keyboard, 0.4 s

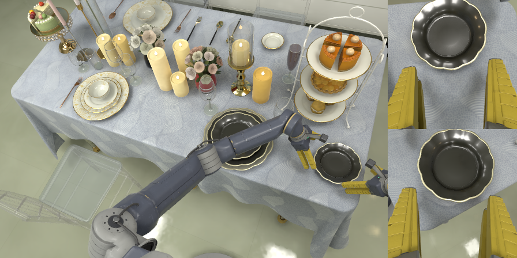R 480 1215 391, -32 82 47, 83 1 55, 110. L 338 1213 503, 52 83 -21, -35 -1 -94, 110. Camera 1278, -12 87 47, 99 14 0

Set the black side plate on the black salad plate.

R> d4 L> d6 f1 w1
